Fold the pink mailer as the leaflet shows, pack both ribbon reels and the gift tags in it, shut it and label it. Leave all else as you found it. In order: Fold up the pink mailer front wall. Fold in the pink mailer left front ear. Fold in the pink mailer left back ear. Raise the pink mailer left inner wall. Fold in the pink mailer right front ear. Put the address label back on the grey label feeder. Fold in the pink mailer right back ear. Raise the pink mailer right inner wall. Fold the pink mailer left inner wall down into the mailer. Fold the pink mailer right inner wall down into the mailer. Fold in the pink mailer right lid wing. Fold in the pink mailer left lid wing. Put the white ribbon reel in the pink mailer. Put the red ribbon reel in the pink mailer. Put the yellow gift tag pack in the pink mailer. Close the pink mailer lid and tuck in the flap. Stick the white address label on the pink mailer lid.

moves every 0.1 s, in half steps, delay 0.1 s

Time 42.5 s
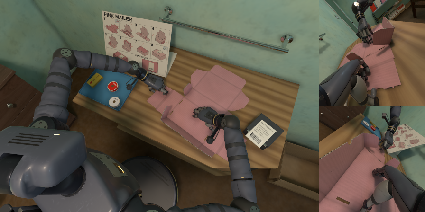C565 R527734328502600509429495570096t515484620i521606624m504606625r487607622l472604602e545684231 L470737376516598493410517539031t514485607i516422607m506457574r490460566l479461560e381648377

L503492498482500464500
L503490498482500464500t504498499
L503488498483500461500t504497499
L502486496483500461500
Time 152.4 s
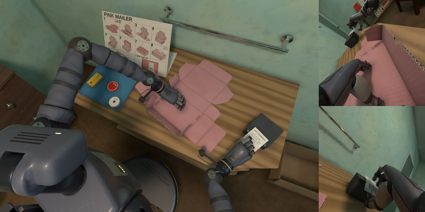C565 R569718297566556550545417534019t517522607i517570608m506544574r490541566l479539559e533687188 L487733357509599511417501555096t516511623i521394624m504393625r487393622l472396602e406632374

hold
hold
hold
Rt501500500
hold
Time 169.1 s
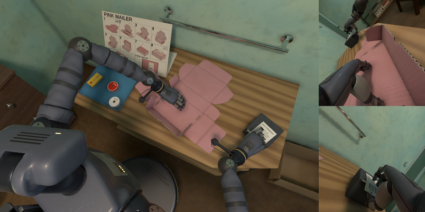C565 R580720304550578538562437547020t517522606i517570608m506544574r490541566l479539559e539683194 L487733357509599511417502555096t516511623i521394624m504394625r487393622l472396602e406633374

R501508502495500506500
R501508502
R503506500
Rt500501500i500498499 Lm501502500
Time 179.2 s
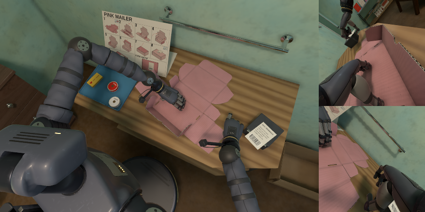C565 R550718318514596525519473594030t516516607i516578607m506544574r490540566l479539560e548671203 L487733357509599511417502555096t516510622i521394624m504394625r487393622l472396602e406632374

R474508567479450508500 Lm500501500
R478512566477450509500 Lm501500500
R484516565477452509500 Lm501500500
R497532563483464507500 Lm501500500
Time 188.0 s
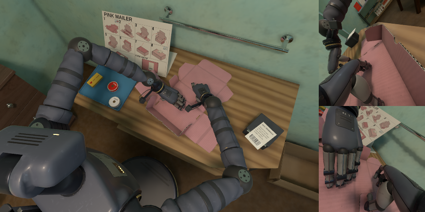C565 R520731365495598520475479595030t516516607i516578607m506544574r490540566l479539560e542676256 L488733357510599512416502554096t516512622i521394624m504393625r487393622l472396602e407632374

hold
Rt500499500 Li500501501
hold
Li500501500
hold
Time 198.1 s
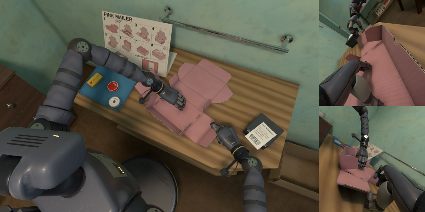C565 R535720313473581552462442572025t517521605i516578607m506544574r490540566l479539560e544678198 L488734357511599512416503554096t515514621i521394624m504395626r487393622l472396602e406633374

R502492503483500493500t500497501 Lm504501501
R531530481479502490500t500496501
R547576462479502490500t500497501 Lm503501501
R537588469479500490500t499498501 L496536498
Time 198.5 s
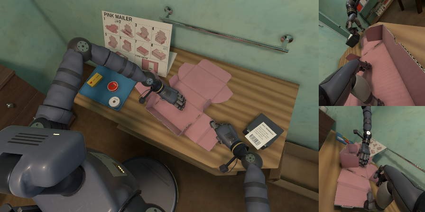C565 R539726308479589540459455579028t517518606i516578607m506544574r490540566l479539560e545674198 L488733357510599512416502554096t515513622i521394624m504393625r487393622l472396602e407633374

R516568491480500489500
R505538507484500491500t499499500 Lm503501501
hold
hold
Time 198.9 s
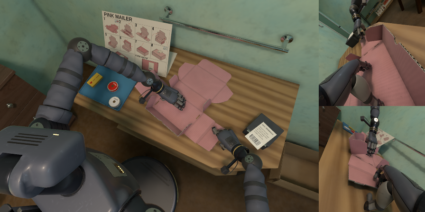C565 R541735306484594530457466583029t516517607i516578607m506544574r490540566l479539560e546675201 L488734357510599512416502554096t515513622i521394624m504394625r487393622l472396602e407633374

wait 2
Rt500498500
L496534498
Lm503500501
R494508512
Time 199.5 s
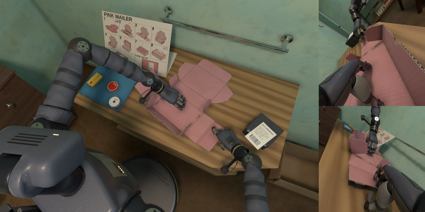C565 R541735306485594530457467584029t516517607i516578607m506544574r490540566l479539560e546675201 L488734357510599512416502554096t515513622i521394624m504394625r487393622l472396602e407633374

R475508530t499498500
R468500537508500504500
R478482528518500512500
R489460515526498513500t501499500
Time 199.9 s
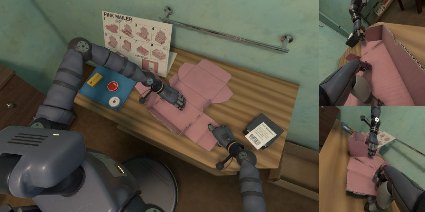C565 R536733312482592535458461582031t515515607i516578607m506544574r490540566l479539560e545677202 L488734357510599512416502554096t515513622i521394624m504394625r487393622l472396602e407633374

R486438515532494512500t501500500e492506481
R476426524526492506500 Lm502500501
R468424537512490496500
R457430547500490490500t501501499
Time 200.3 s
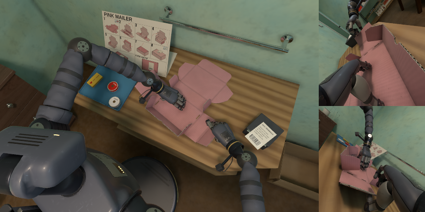C565 R530718316477584549455446571031t516515607i516578607m506544574r490540566l479539560e545677201 L488734357510599512416502554096t515513622i521394624m504394625r487393622l472396602e407633374

R448438555498492490500
R444454559498492490500 Lm502499501
R442476560496492488500t500501500
R447496554496492488500e513490564
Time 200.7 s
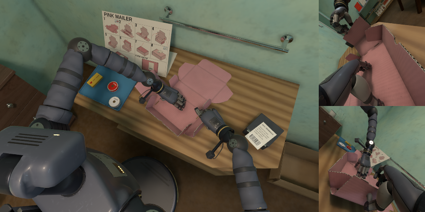C565 R520708326481587546447451569030t516516607i516578607m506544574r490540566l479539560e548673209 L488734357510599512416502554096t515513622i521394624m504394625r487393622l472396602e407633374

R456510545498492487500t499500500
R471518532498494490500
hold
hold
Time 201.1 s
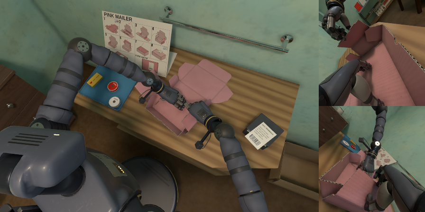C565 R511709333486589544440457567029t515517607i516578607m506544574r490540566l479539560e550672221 L488734357510599512416502554096t515513622i521394624m504394625r487393622l472396602e407633374

R505506504500500500500 Li501501500
hold
hold
Lt500494501
Rt501499500 Li500501500
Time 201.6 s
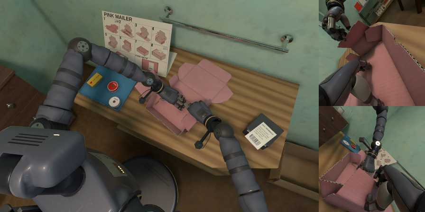C565 R511709333486589544439457567030t516516607i516578607m506544574r490540566l479539560e550672221 L488734357510599512416502554096t515513622i522395624m504394625r487393622l472396602e407633374

Li499502501
Li499503501
Li499505501m503499501
Rm500499500
Li500505502
Li500507502m503498501
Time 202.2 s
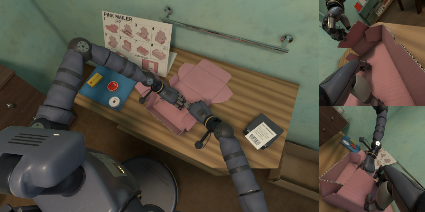C565 R512709333486589544439457567030t516516607i516578607m506543574r490540566l479539560e550672221 L488734357510599512416502554096t515513622i521397625m504394625r487393622l472396602e407633374

hold
Rm500500501 Li500505501m503498501
hold
Li500506502
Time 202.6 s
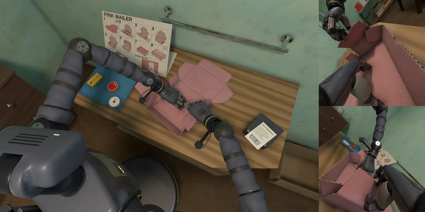C565 R512709333486589544439457567030t516516607i516578607m506543574r490540566l479539560e550672221 L488733357511599512416503554096t515514621i520398625m504394626r487393622l472396602e406633374

Li500507502m503497501
hold
R503504505m500501500 Li501506501
Li501505501m503497500
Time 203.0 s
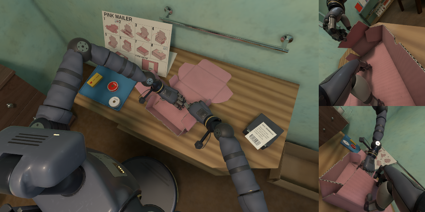C565 R511709333486589544439457567030t516516607i516578607m506544574r490540566l479539560e550672221 L488733357511599512416503554096t515514621i521400626m504394626r487393622l472396602e406633374

Li501504501
Lm502496500
hold
Li501505501m502496500
Lm502496499
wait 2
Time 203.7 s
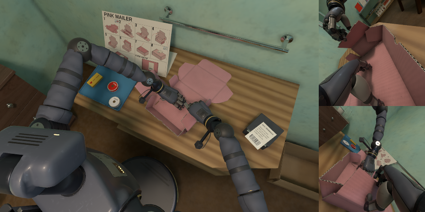C565 R511709333486589544439457567030t516516607i516578607m506544574r490540566l479539560e550672221 L488733357511599511416503554096t515513621i520399625m505392626r487393622l472396602e406633374

Rm500500501 Li502506502m499501500
Li502507502m498503500
Li503506501
R507504500
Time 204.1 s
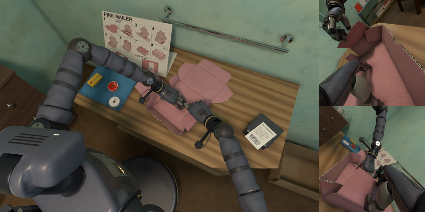C565 R511709333486589544439457567030t516516607i516578607m506544574r490540566l479539560e550672221 L488734357510599511416503554096t515514621i519400626m505393625r487393622l472396602e406634374

R526498482 Li503505501
R549492461m500499500 Li503506502
R559490449 Li503507502
R558486450 Li503508502
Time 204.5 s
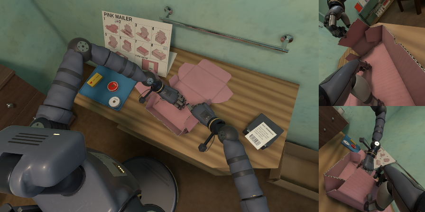C565 R518707327486589544440457567030t516516607i516578607m506543575r490540566l479539560e550671212 L488733357510599511416503554096t515514621i520400626m504393625r487393622l472396602e406634374

R542468466
R527450483e504468478 Li504507502
R514464495m500501500 Lt500493502
R507488500
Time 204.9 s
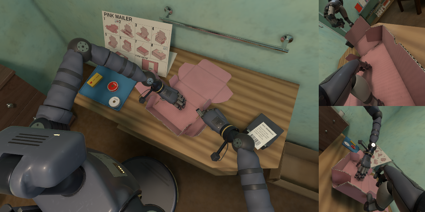C565 R525699320486589544439457567030t516516607i516578607m506543575r490540566l479539560e550665206 L488733357510599511416503554096t515514621i520400626m504393625r487393622l472396602e406633374

Li504507501
Li504506501
Li504505501
hold
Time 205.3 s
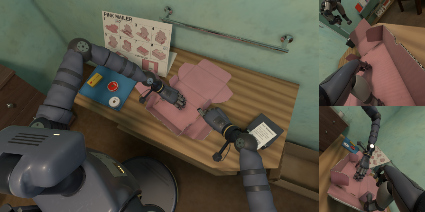C565 R525699320486589544439457567030t516516607i516578607m506544575r490540566l479539560e550665206 L488733357511599511416503554096t515514622i521400626m504393625r487393622l472396602e406634374

Li504506501
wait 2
Li504508502
hold
Li504509502
hold
Rt500500502i500501504m500500502
Rt501494510i500508512m499501515r500498507l500500502
Rt501485515i502519516m498519538r499505532l502497517
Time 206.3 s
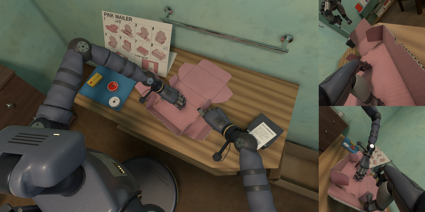C565 R525699320486589544439457567031t516515609i516580610m506544576r490540566l479539560e550665206 L488733357511599511416503554096t516514622i521400626m504393625r487393622l472396602e406634374

Rt500477513i503524511m498543546r496535553l498515542
Rt499480506i505513505m499552531r498565544l493550543
Rt500488500m500537510r499558519l492562522 Li503509502
Rt498495499i502501500m500521500r501527502l494544501
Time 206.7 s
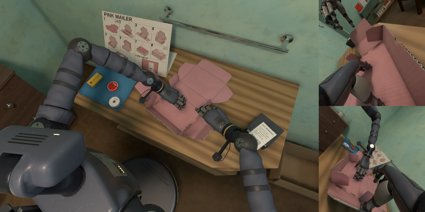C565 R525699320486589544439457567092t517490624i520604625m504590626r487588624l474571609e550665206 L488733357511599511416503554096t516514622i521400626m504393625r487393622l472396602e406634374

Ri501503499m500512499r500511498l499521493 Lt499493501
Rm500507500r500505499
Rl501504498
R503504505l501500500 Li503509502
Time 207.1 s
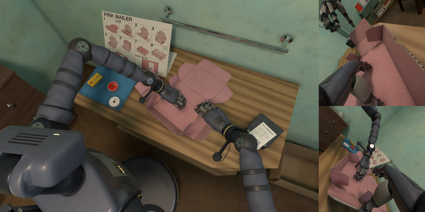C565 R525699320486589544439457567096t515487623i521605624m504607625r488607622l472604602e550665206 L488733357511599511416503554096t516514622i521400626m504393625r487393622l472396602e406634374

Rl501500500
Rl500501500
Li503510502
hold
hold
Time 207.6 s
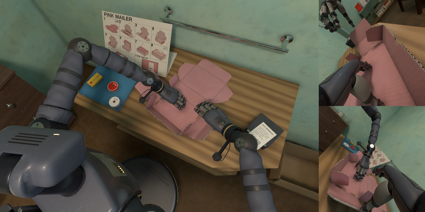C565 R525699320486589544439457567096t515487623i521605624m504607625r488607622l472603603e550665206 L488733357511599511416503554096t516514621i521400626m504393625r487393622l472396602e406634374

hold
hold
Lt498493502i503509502
hold
Li503510502
Li503509502
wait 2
Lt498493501i503508502
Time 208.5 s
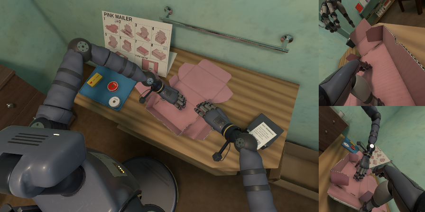C565 R525699320486589544439457567096t515487623i521605624m504607625r488607622l472603603e550665206 L488733357511599511416504554096t515514622i521401626m504393625r487393622l472396602e406634374

hold
hold
Li503508501
Li503507501
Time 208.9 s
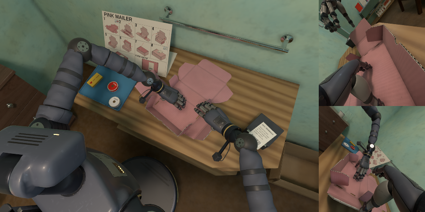C565 R525699320486589544439457567096t515487623i521605624m504607625r488607622l472603603e550665206 L488733357511599511416503554096t515514622i521400626m504393625r487393622l472396602e406633374

hold
Li503509502
Li503510503
Li503511503
Li503508502
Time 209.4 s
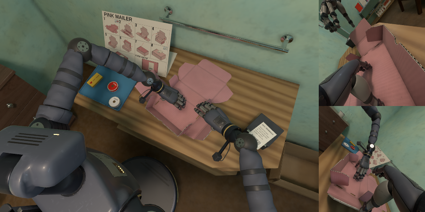C565 R525699320486589544439457567096t515487623i521605624m504607625r488607622l472603603e550665206 L488733357511599511416503554096t515514622i521401626m504393625r487393622l472396602e406633374

Li503507501
Li503506501
Li504505501
R505504511499500498500t500507502i500493501m500493500r500493500l500494503 L494536499
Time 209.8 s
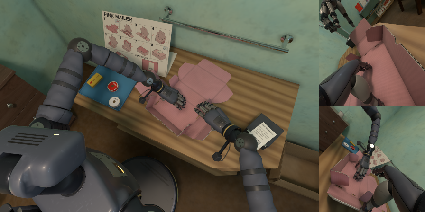C565 R525699320486589544439457567096t515487623i521605624m504607625r488607622l472603603e550665206 L488733357511599511416503554096t515514622i521400626m504393625r487393622l472396602e406633374

R507506524496498491500t500512502i500488501m500488500r500488500l500490505
R509508538492496486500t500511501i500489500m500488500r500489500l500489505
R510508542490496482500t500511500i500493499m500488500r500489500l500489503 L494538499
R510508542490498482500t500509499i500491499m500488500r500488500l500488501
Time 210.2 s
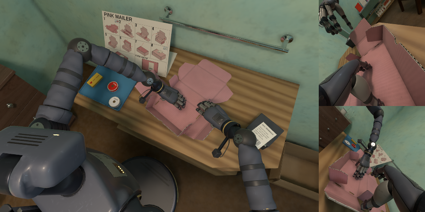C565 R526699324492591541435464567078t515499625i521592626m504594625r488594622l472591609e552665214 L488733357511599511416503554096t515514622i521400626m504393625r487393622l472396602e406634374

R511508541490498482500t500511500i500489500m500488500r500489500l500489500
R511510541490498482500t500511500i500489500m500488500r500488500l500490499 Li503506501
R510510542491498484500t500511500i500488500m500488500r500488500l500489500
R510510542493496483500t500510500i500488500m500488500r500488500l500490500 Li503507502
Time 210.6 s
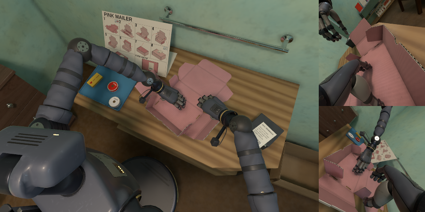C565 R528701332504594534430478568051t515513625i521579626m504578625r488579622l472575609e553664225 L488733357511599511416503554096t515514622i521400625m504393625r487393622l472396602e406634374

R511510541492496481500t500510500i500488500m500488500r500488500l500495500
R511514541490498482500t500510500i500494500m500495500r500494500l500497500 Li503508502
R510516539490498482500t500503500i500498500r500496500
R510518539491498484500t501509498i500493499m500496499
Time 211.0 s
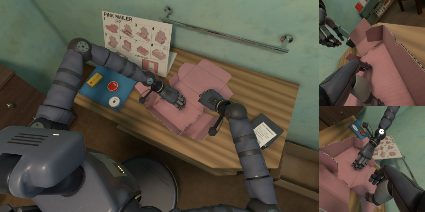C565 R530703340515595528427491568026t515525625i521567626m504566625r488567622l472568609e552662236 L488733357511599511416503554096t515514622i521400626m504393625r487393622l472396602e406634374

R511526536492498486500t500504500i500497500m500498500e494494543 Li503507501
R510534532495498489500t501509498i500495499m500497499e494498533 Lt498494501
R510548522t500499500i500502500m500501500e494510519
R510554515
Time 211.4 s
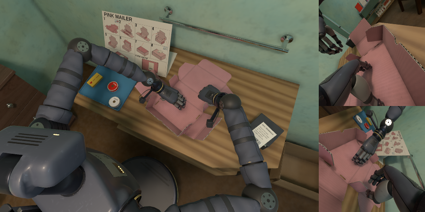C565 R532708346524594524425502566015t516532623i521562625m504564625r488565622l472567609e551663243 L488733357511599511416503554096t515514622i521400625m504393625r487393622l472396602e406634374

R510554510t499497501 Li503509502
R509548509
R507542507
R507536507
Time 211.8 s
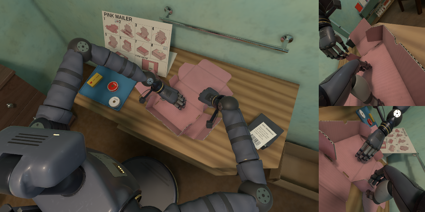C565 R533718347524594524425502567020t515529624i521565625m504565625r488565622l472567609e549667244 L488733357511599511416503554096t515514621i521400625m504393625r487393622l472396602e406634374

R506530508
R505522507
hold
hold
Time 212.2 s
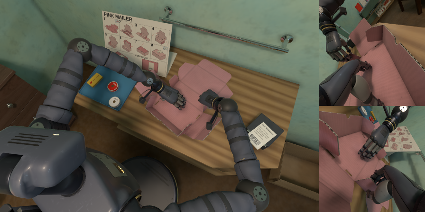C565 R534723348524594525425502567020t515529624i521565625m504565625r488565622l472567609e549669244 L488733357511599511416503554096t515514621i521400625m504393625r487393622l472396602e406634374

hold
hold
hold
hold
Li504509502
hold
hold
Lt497494501
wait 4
Rt500504500i500496500m500496500r500494500l500495500
hold
Rt500504500i500495500m500496500r500494500l500495500 Li503509502
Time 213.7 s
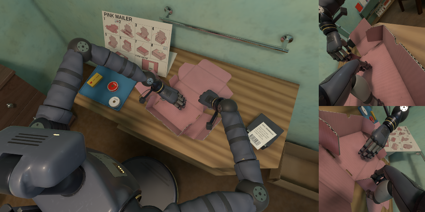C565 R534723348524594525425501567016t515531624i521563625m504563625r488562622l472564609e549669244 L488733357511599511416503554096t515514621i521400625m504393625r487393622l472396602e406634374

Rt500504500i500495500m500496500r500494500l500495500
Ri500495500m500496500r500494500l500495500
Rt500504500i500495500m500496500r500494500l501495500
Rt500504500i500495500m500496500l501495500
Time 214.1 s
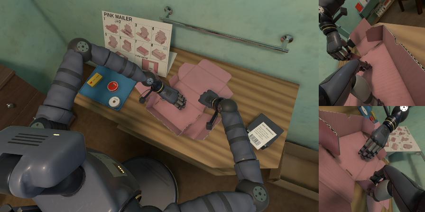C565 R534723348524594525425501567006t515536624i521557625m504558625r488554622l472558609e549669244 L488733357511599511416503554096t515514621i521400626m504393625r487393622l472396602e406634374

Rt500504500i500495500m500496500l500496500
Rt500501500i500498500m500495500
Rt500502499i500498499m500501500r500497499l500496500
Rt500507498i499496498m500501499
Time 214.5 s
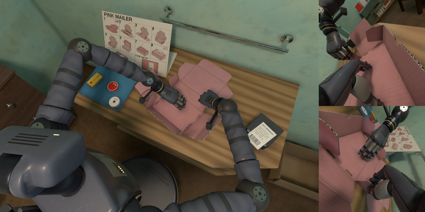C565 R534722348524594525425501567001t515537625i521554626m504553625r488552622l472553609e549669244 L488733357511599511416503554096t515514621i521400626m504393625r487393622l472396602e406634374

Rt501511497i499494498m500500499
Rt501512496i499493498m500498499
hold
Rt501511496
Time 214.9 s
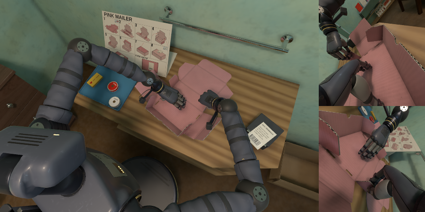C565 R534723348524594525425501566000t515539624i521553626m504553624r488551622l472550609e549669244 L488733357511599511416503554096t515514621i521400626m504393625r487393622l472396602e406634374

R503506505r501497499
Lt498494501
Ri500493497
hold
hold
R505506504
hold
hold
hold
hold
hold
R503506505
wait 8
R492498499500500497500
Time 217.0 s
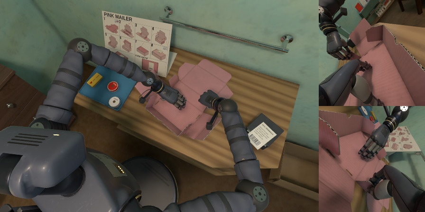C565 R534723348524594525425501567000t515539624i521553626m504553624r488550622l472550609e549669244 L488733357511599511416503554096t515514621i521400626m504393625r487393622l472396602e406634374

R479490490504500495500
R469488480505500494500
R469492473507500495500
R465500471505498497500
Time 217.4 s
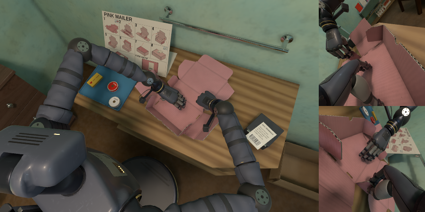C565 R530720345528592528425503567000t514538624i521553625m504553624r488550622l472550609e550668239 L488733357511599511416503554096t515514621i522400626m504393625r487393622l472396602e406634374

R465506471505500497500e507496471
R466512472505500497500 Lt499494501
R466520472504500495500t505512496 Li501509502
R468528476504500495500
